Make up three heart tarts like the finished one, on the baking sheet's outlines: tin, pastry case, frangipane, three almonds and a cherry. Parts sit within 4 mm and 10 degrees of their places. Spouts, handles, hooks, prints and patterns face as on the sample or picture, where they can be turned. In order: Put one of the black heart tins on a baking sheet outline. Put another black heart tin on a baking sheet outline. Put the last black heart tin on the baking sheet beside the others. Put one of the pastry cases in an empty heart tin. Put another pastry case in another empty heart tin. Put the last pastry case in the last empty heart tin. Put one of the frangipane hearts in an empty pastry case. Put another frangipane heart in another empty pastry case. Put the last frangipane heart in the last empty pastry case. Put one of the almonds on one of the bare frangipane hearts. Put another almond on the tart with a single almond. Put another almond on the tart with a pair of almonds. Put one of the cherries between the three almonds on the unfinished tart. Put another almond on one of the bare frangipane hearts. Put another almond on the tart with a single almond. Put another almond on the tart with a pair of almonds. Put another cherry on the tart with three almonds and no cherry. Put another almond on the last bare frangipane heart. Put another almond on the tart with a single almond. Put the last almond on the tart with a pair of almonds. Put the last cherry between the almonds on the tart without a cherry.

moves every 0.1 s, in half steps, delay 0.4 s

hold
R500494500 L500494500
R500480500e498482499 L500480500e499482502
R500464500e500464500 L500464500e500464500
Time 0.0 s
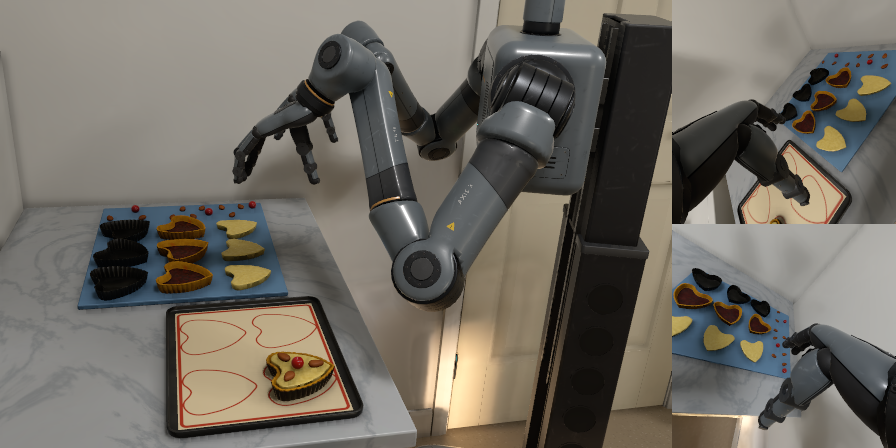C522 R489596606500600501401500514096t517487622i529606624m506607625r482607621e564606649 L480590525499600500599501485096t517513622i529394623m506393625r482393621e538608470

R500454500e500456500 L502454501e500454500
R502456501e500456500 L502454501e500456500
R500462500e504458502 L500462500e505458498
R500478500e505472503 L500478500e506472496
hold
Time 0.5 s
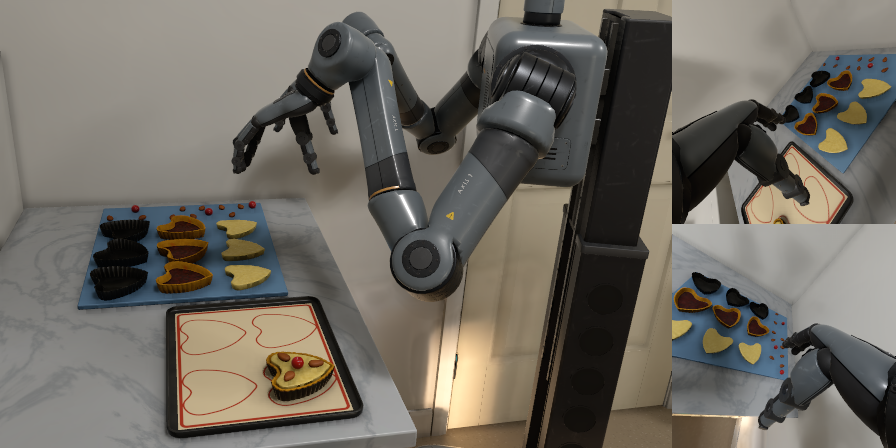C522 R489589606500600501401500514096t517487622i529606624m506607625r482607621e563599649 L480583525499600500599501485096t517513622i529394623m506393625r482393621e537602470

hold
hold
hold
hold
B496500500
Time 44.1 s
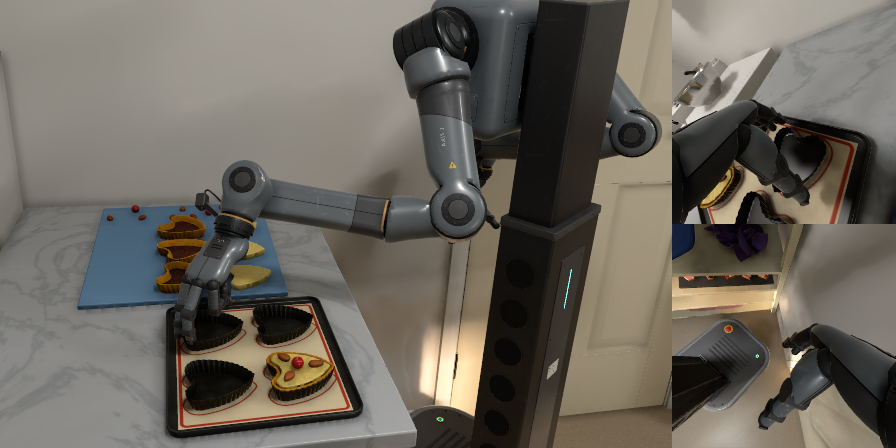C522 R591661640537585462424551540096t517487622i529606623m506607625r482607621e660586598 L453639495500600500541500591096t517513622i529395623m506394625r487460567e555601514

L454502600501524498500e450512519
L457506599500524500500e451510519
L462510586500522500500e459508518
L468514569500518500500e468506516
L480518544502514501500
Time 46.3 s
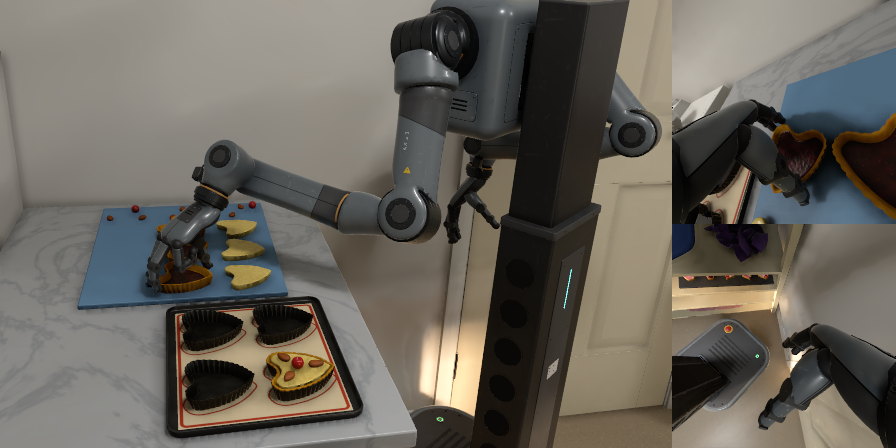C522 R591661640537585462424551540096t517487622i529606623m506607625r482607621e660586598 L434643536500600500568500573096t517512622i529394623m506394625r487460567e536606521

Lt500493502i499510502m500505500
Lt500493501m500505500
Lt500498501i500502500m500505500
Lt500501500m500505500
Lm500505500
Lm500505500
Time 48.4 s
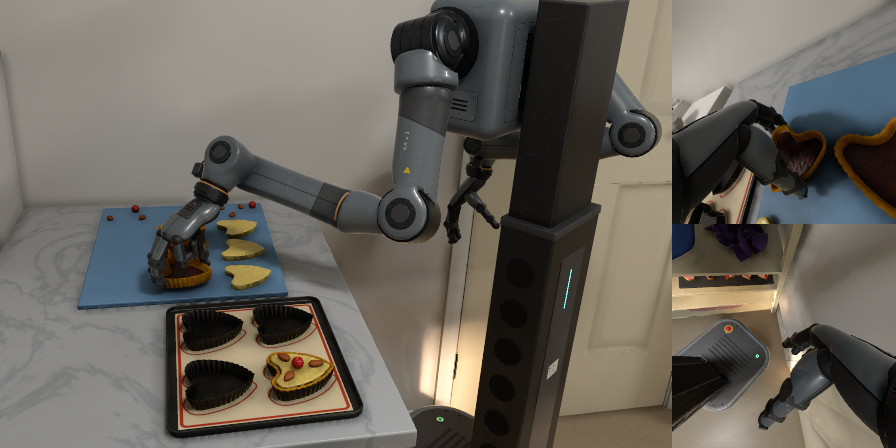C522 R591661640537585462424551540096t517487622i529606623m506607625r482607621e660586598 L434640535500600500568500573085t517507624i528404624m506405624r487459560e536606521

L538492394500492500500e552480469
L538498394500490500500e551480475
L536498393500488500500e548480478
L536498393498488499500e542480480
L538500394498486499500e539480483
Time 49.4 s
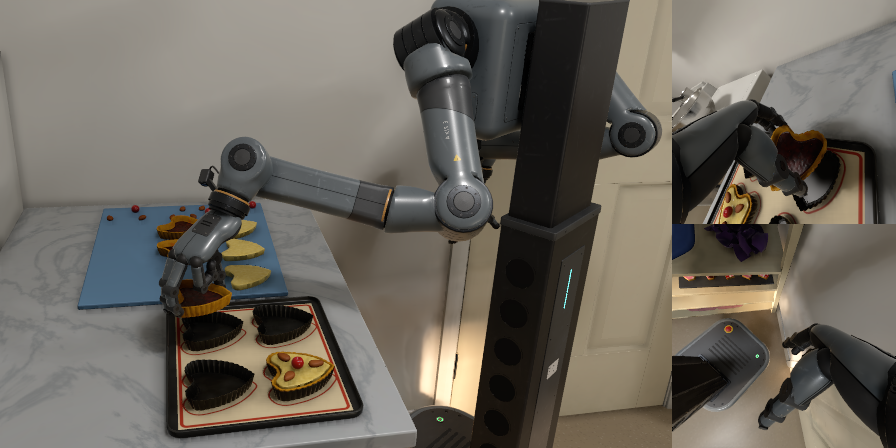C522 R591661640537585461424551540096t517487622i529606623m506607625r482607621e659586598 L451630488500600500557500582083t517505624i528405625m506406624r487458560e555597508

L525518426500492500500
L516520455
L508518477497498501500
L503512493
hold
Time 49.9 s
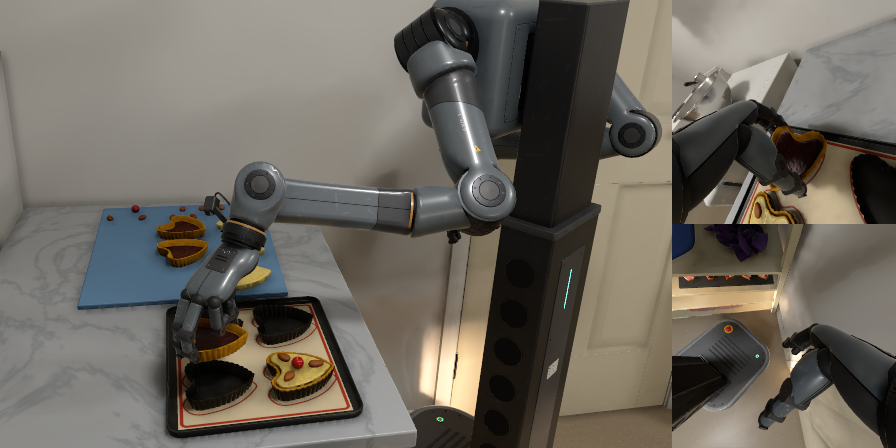C522 R591661640537585462424551540096t517487622i529606623m506607625r482607621e660586598 L461632460500600501548499588082t516505624i528406625m506406624r487458560e561592503

Lt501495501
hold
hold
L500508500
L500518500
L502526501
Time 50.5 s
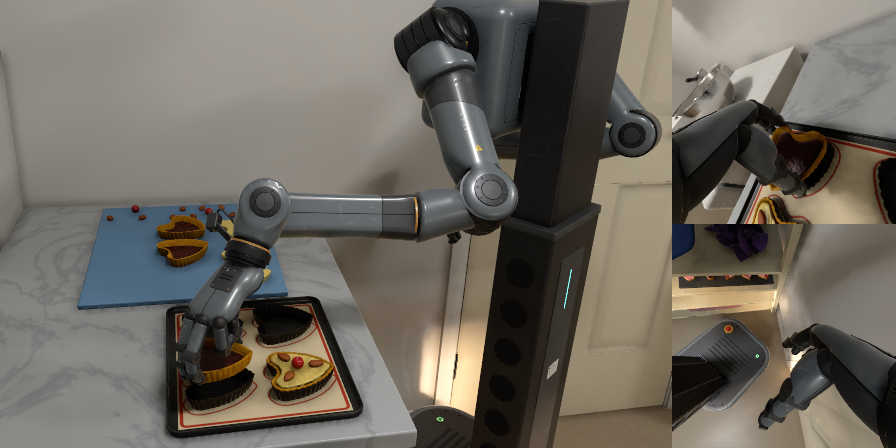C522 R591661640537585462424551540096t517487622i529606623m506607625r482607621e660586598 L462635457500600500547501588082t516505624i528406625m506406624r487458560e562592504

L502528501
L500522500
L500512500
L500506500
hold
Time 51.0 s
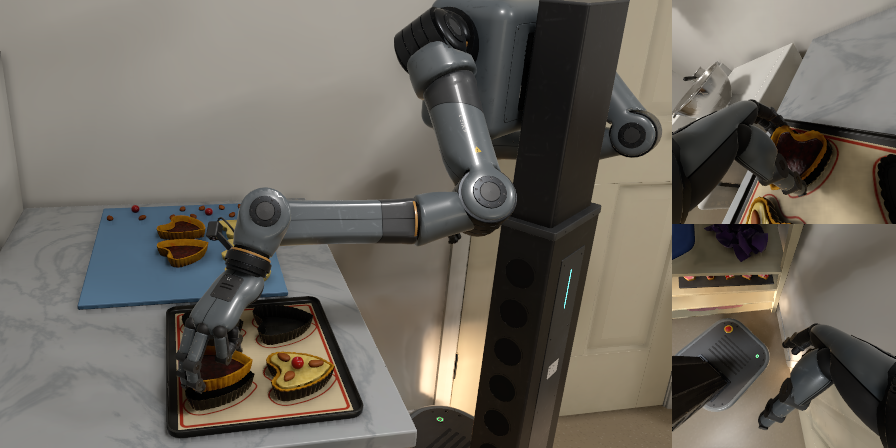C522 R591661640537585462424551540096t517487622i529606623m506607625r482607621e660586598 L462640457500600500547500588081t516504624i528406625m506407624r487458560e562593505

hold
L500498500
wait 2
Lt500498500i500502500
Lt500501500i500500501m500501500
L500498500i500499500m500499500
Lt500501500i500498500m500498500
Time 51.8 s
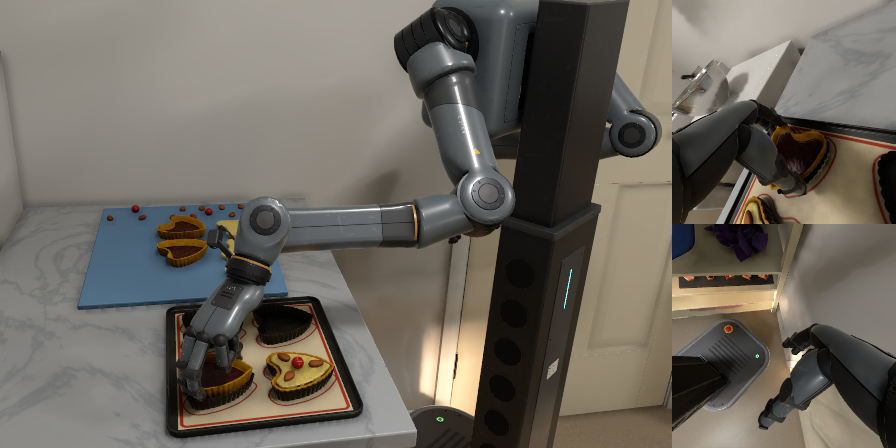C522 R591661640537585462424551540096t517487622i529606623m506607625r482607621e660586598 L462642456500600500547501588081t516504624i528406625m506407624r487458560e561593506

Lt500502500i500497500m500497500
Lt500505498i501492499m500490500r500501503
Lt501504499r500501504
Lt501502500i500496500m500494500r500501505
hold
Lr500500503
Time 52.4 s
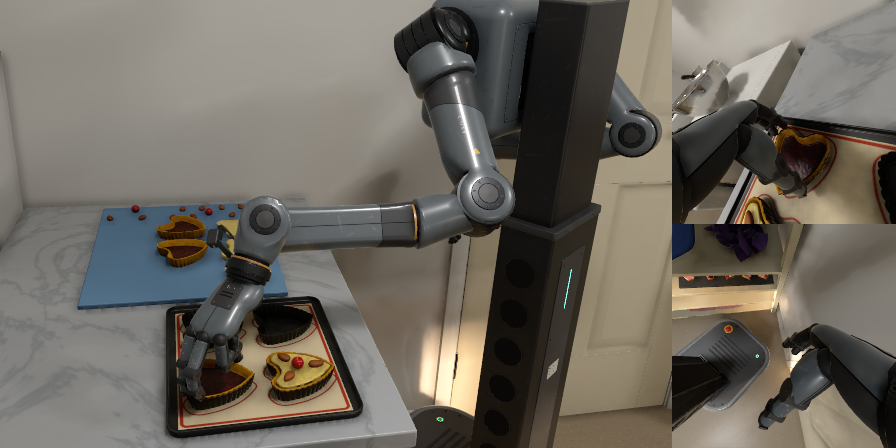C522 R591661640537585462424551540096t517487622i529606623m506607625r482607621e660586598 L462642456500600500547501588085t516506624i528404625m506405624r487458560e561593506

hold
Lr500500501
hold
hold
hold
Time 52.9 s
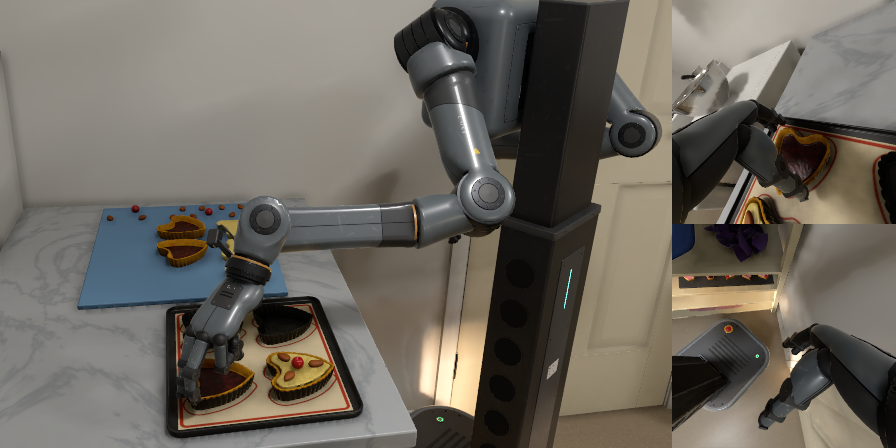C522 R591661640537585462424551540096t517487622i529606623m506607625r482607621e660586598 L462642456500600500547501588096t517509623i529397625m506397625r487459567e561593506

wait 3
L500490500t500503499i500497499m500497500
L499478502
L497462512
L492452527500504500500e502488490
L481462555500512500500e501492494
L472478584503520499500e499502502
L469492600503528499500e499506506
L467498604500536500500e498504504
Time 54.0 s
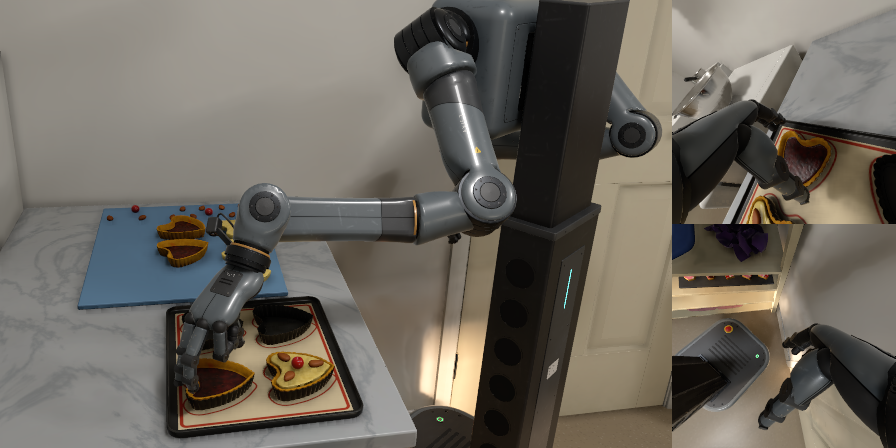C522 R591661640537585462424551540096t517487622i529606623m506607625r482607621e660586598 L461634459500600499548501588096t517512622i529395624m506394625r487459567e562592504

L466500601500540500500e496502500
L466500601500540500500e490502498
L466500601502538501500e486502496
L468500602502540501500
L468500602501540498500
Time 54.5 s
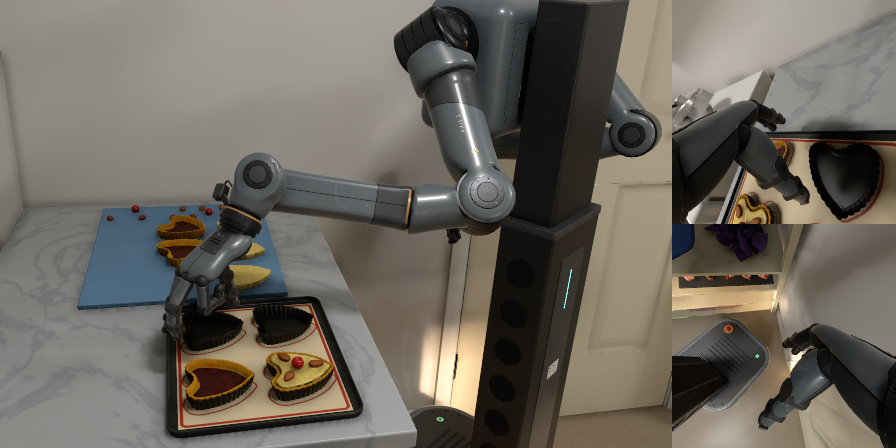C522 R591661640537585462424551540096t517487622i529606623m506607625r482607621e659586598 L453631485500600499571500571096t517512622i529394624m506394625r487459567e562593505

L466500601501540498500
L466500601502540501500
L467500599502538501500
L468500602502538501500e452502493
L468500602500540500500
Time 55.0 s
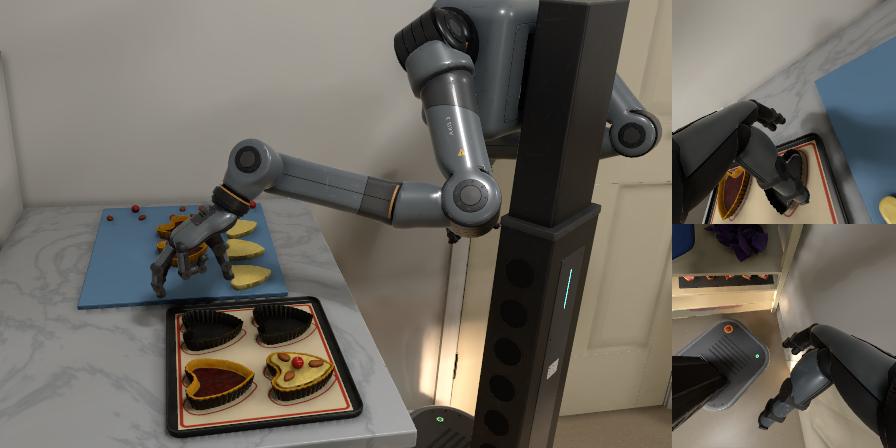C522 R591661640537585462424551540096t517487622i529606623m506607625r482607621e660586598 L444631512500600499591500541096t517512622i529394624m506394625r487459567e555594504

L466502601500540500500
L467502599502538501500
L467502599503538499500
L468504598503540499500
L474510585502538501500
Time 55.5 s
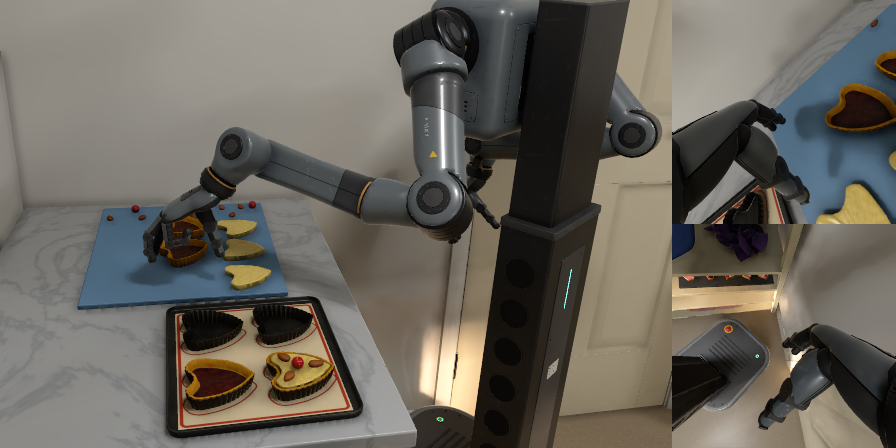C522 R591661640537585462424551540096t517487622i529606623m506607625r482607621e660586598 L436631539500600499600500505096t517512622i529394624m506394625r487459567e542595503

L480514568502532501500
L486516544502524501500
L492514523500514500500
L498510508500506500500
hold
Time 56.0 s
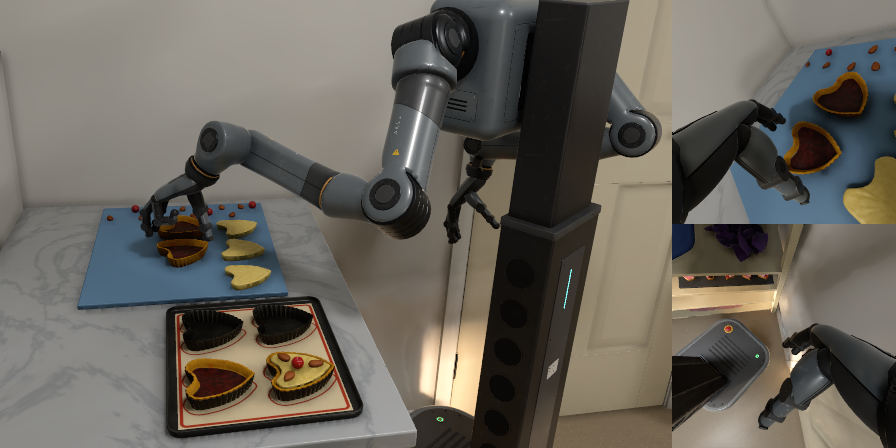C522 R591661640537585462424551540096t517487622i529606623m506607625r482607621e660586598 L429633562500600500596500473096t517512622i529394624m506394625r487459567e529595505

hold
hold
hold
hold
hold
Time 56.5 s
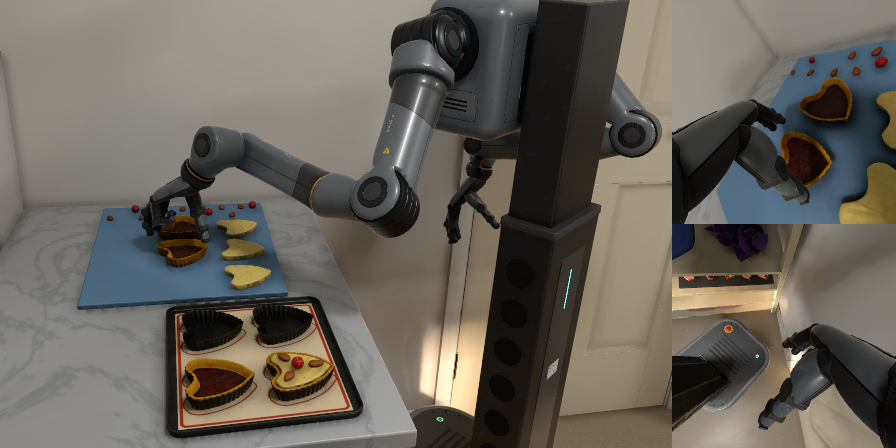C522 R591661640537585462424551540096t517487622i529606623m506607625r482607621e660586598 L427636566500600500593500464096t517512622i529394624m506394625r487459567e524595507

hold
hold
L500506500
L500516500
L499528497
L499532497
L500526500
L502518501
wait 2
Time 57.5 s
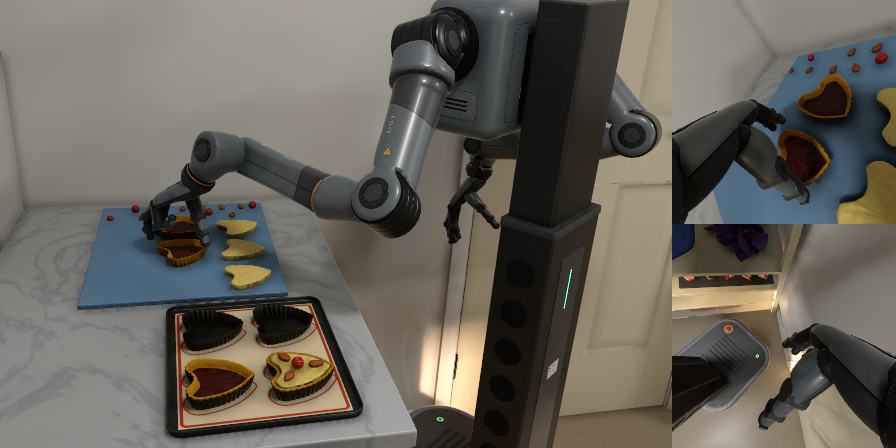C522 R591661640537585462424551540096t517487622i529606623m506607625r482607621e660586598 L427639566500600500593500464096t517512622i529394624m506394625r487459567e525596507

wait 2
Lt500492502i499505501m500502500
Lt500489502i499508501m500505500
Li499507501m500505500
Lt500499500i500500501m500505500
Lt500499500i500501500m500501500
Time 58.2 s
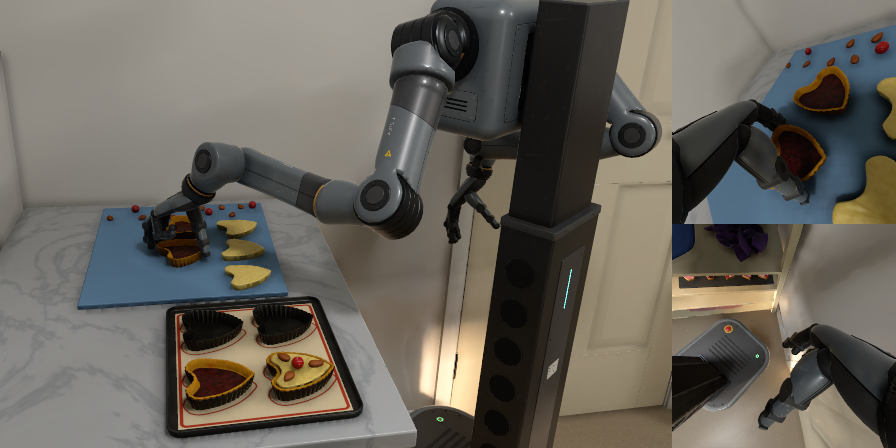C522 R591661640537585462424551540096t517487622i529606623m506607625r482607621e660586598 L427643566500600500593500464096t517512622i529394624m506394625r487459567e526597508

Lt500494501i500504500m500502500r500500499
Li500504500r500500497
Lt500493501m500503500
Li500503501r500500497
Lr500500497
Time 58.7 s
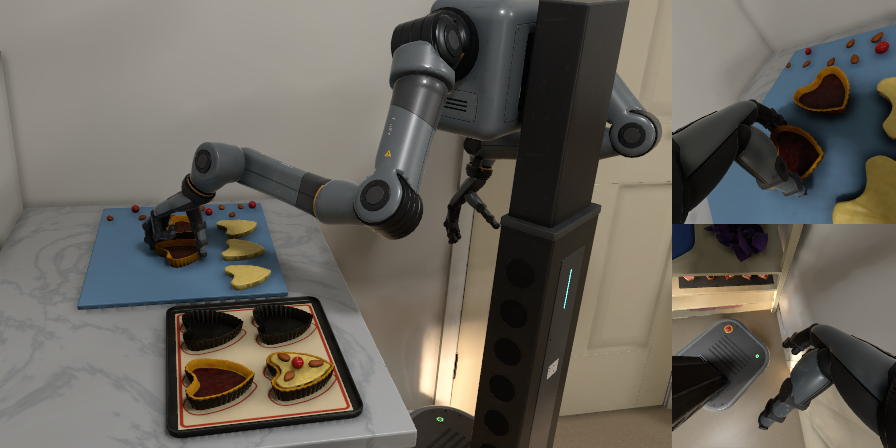C522 R591661640537585462424551540096t517487622i529606623m506607625r482607621e660586598 L427643566500600500593500464089t517505623i528401625m506398624r487459567e526597508

Lr500500497
hold
L500492500r500499498
L500480500
L502460496
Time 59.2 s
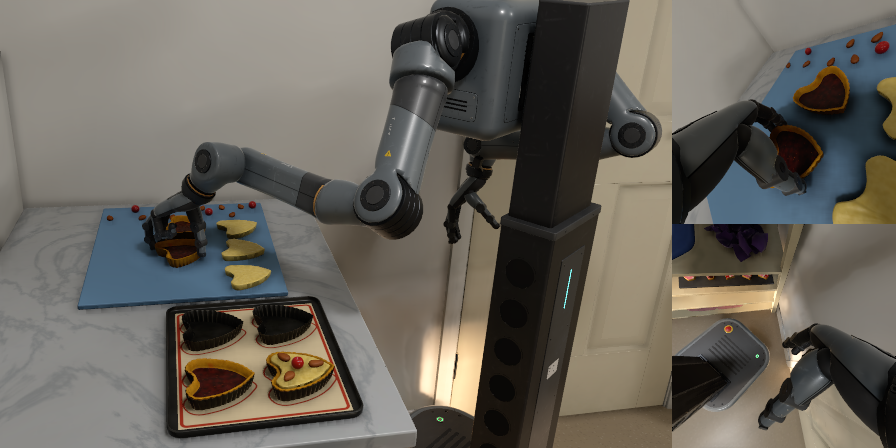C522 R591661640537585462424551540096t517487622i529606623m506607625r482607621e660586598 L427643566500600500593500464086t517503624i528402625m506399624r487459563e526597508

L503446488
L514446460500504500500
L527458431500506500500
L535472410500510500500
L536486402500512500500
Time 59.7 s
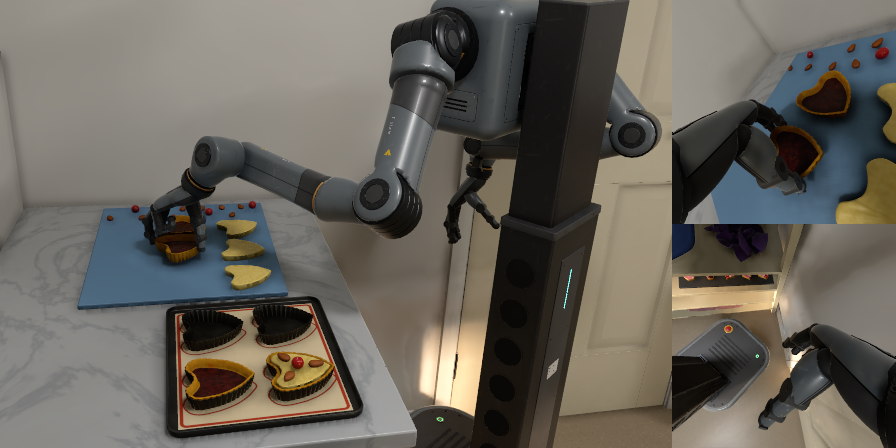C522 R591661640537585461424551540096t517487622i529606623m506607625r482607621e660586598 L427637566500600500593500464084t517502624i528403625m506399624r487458560e525595506

L536496402500516500500
L535500404500518500500
L535500404500518500500
L536498402500518500500i500503500m500503501
L537498400501520498500e542458480
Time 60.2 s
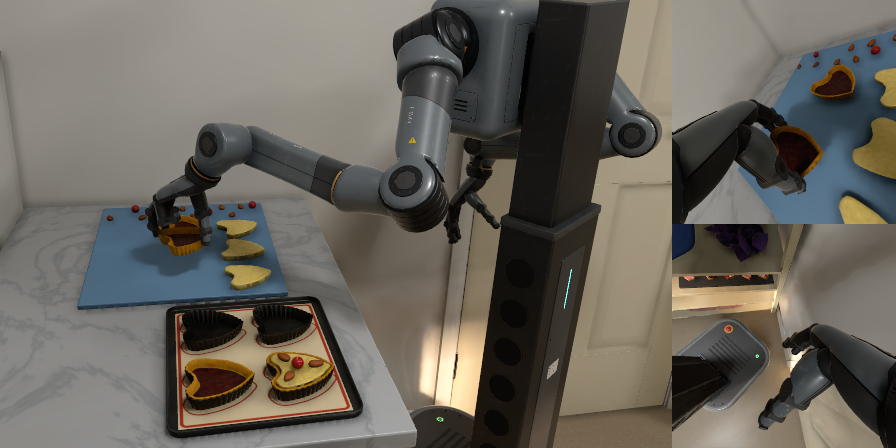C522 R591661640537585462424551540096t517487622i529606623m506607625r482607621e660586598 L435629545499600500590501457083t517501624i528403625m506400624r487458560e539584493

L536500402501520498500e539484496
L535504404498520499500e536512512
L534510408498518499500e525514512
L531514419500514500500
L526518435500512500500
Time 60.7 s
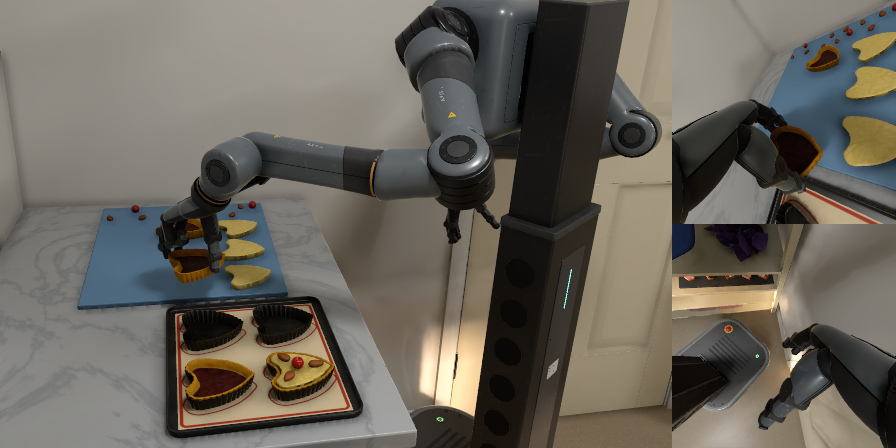C522 R591661640537585461424551540096t517487622i529606623m506607625r482607621e659586598 L445629518500600500581501441082t517501624i528404625m506400625r487458560e552573486

L517520459498508499500
L507518481498504499500
L501512494
hold
hold
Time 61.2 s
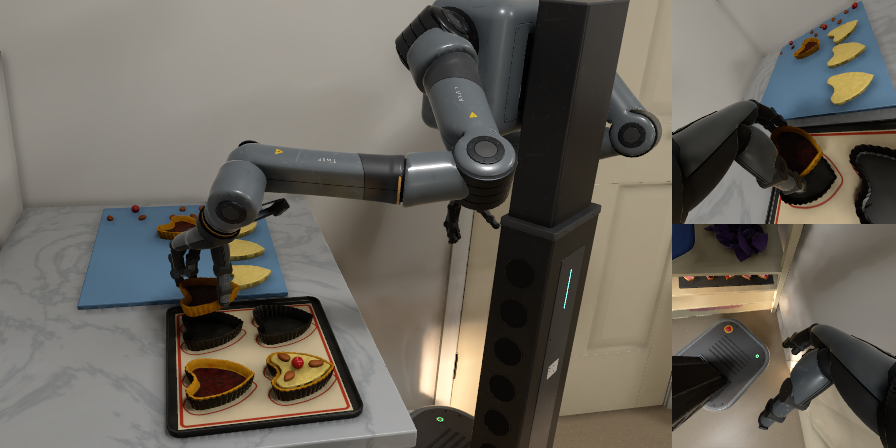C522 R591661640537585462424551540096t517487622i529606623m506607625r482607621e659586598 L453632498499600500572501431082t517501624i528404625m506401625r487458560e556574488

hold
hold
L502508501500502500500
L503518499
L501526498501502498500
L500528500
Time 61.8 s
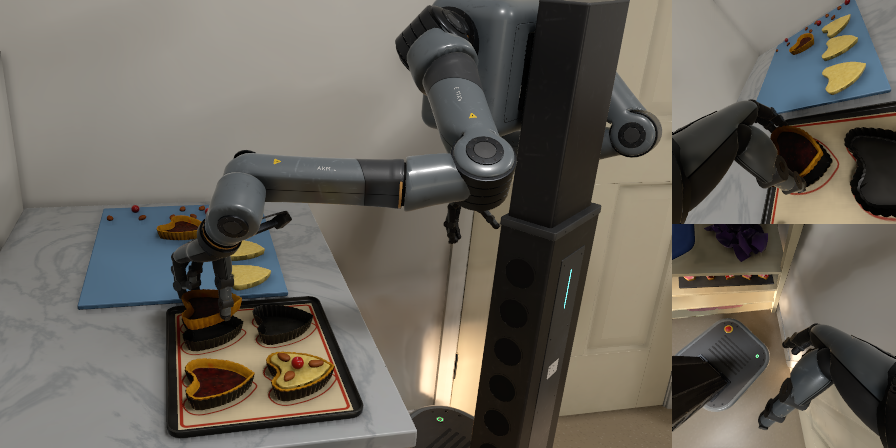C522 R591661640537585462424551540096t517487622i529606623m506607625r482607621e660586598 L453635496500600500571500430082t517501624i528404625m506401625r487458560e556575488

L500524500
L500514500
L502506501t500496500
hold
Li500502500
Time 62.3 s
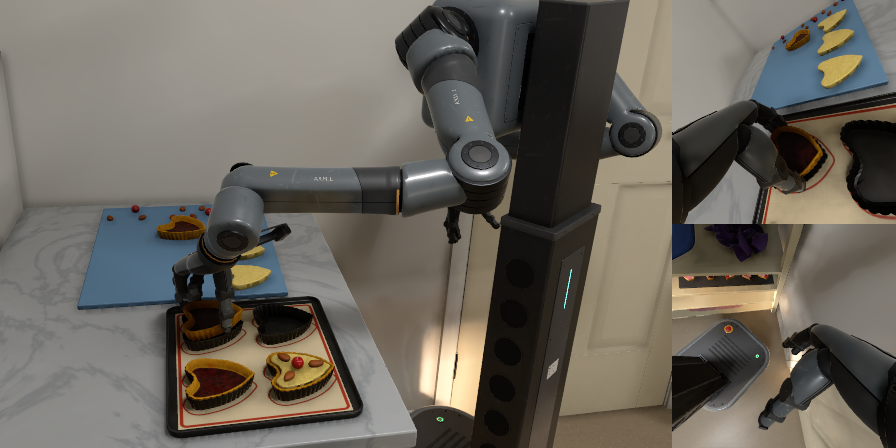C522 R591661640537585462424551540096t517487622i529606623m506607625r482607621e660586598 L454641496500600500570500429081t517501624i528404625m506401625r487458560e555576489

Lt499496501m500503500
Li500503501
L500500500
L501498498
Lt501495500i501503500
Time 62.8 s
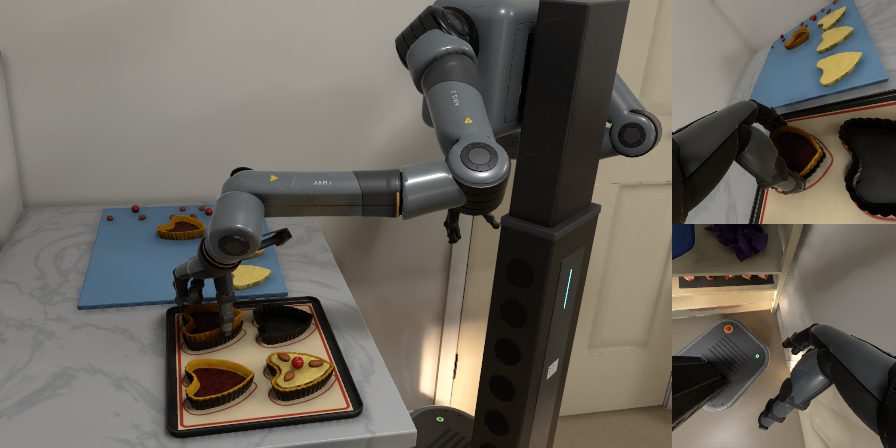C522 R591661640537585462424551540096t517487622i529606623m506607625r482607621e660586598 L454642496500600500570500429081t517500624i528405625m506401625r487458560e555577489

L500498500
hold
hold
Lt500497500i500501500
Lt500499500m500501500
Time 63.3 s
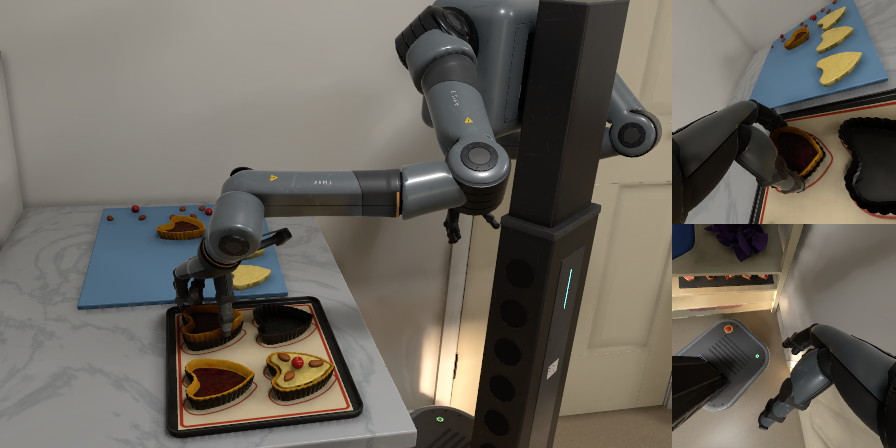C522 R591661640537585462424551540096t517487622i529606623m506607625r482607621e660586598 L454642495500600500570500429080t516500624i528406625m506401625r487458560e555577489

Lt500501500i500499500m500499500
Lt500501500m500498500
Lt500502500i500498500m500497500
Lt500503500i500497500m500497500
Lt500508500i501494500m500494500r500501503
Lm500496500r500501505
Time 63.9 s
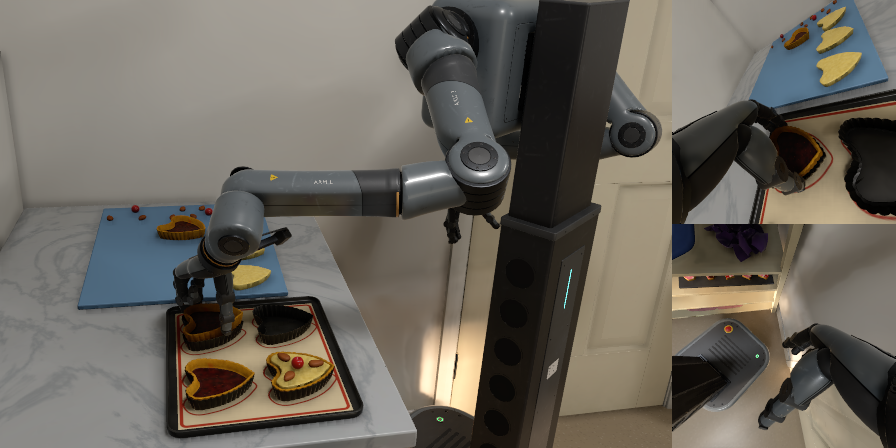C522 R591661640537585462424551540096t517487622i529606623m506607625r482607621e660586598 L454642495500600500570500429081t517501624i528405625m506401625r487458560e555577489

Li500497500m500499500r500501505
Li500499500m500502500r500500504
hold
hold
L500490500t501503499i500497499m500497500
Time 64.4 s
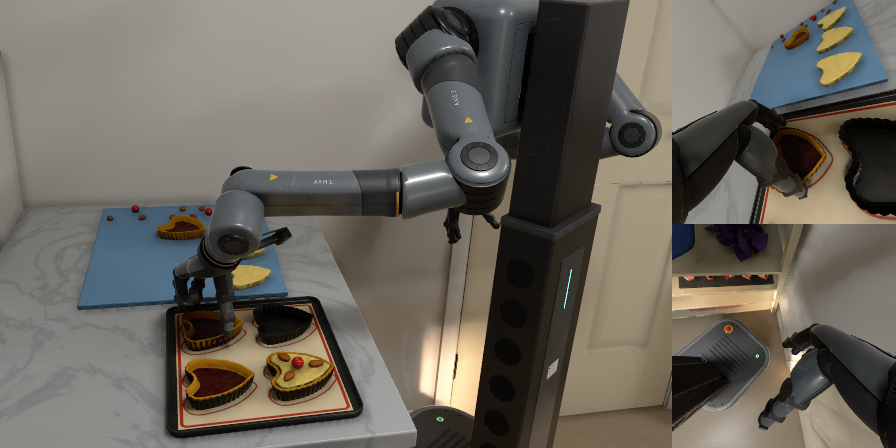C522 R591661640537585462424551540096t517487622i529606623m506607625r482607621e660586598 L454641495500600500570500429095t516508623i529398625m506395625r487459562e555577489

L499478502
L496462514
L491452529
L479460559500504500500
L471480586500506500500
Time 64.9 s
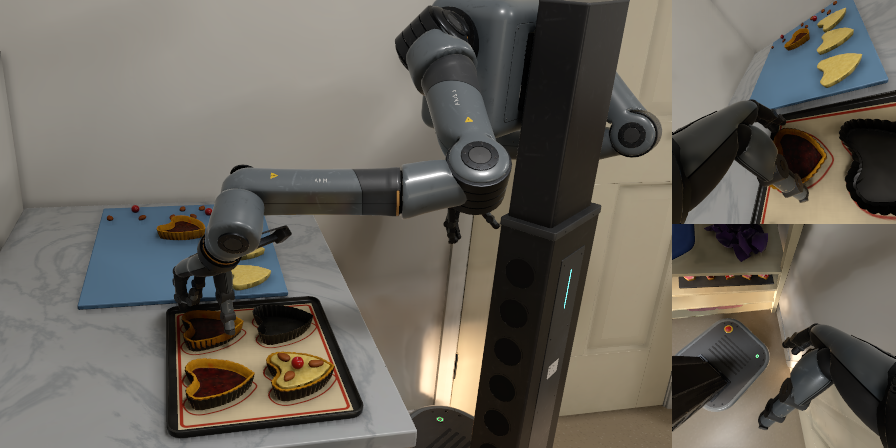C522 R591661640537585462424551540096t517487622i529606623m506607625r482607621e660586598 L454639496500600500570500429096t517511622i529395624m506394625r487459566e555576489

L466492601500508500500
L467498606500510500500
L467500606502514501500
L467500604502516501500
L467500604500518500500
